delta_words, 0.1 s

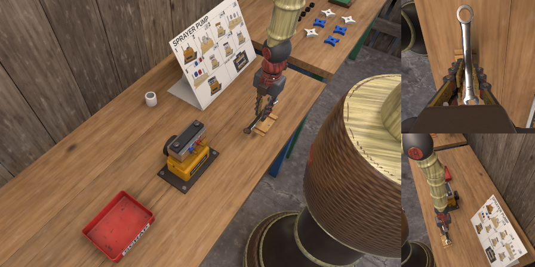R 219 815 711, 1 100 -1, -79 1 62, 17. Camera 902, 0 80 60, 100 0 0

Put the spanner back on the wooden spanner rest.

R right 23 down 35 away 20 tipaway 0 close 17
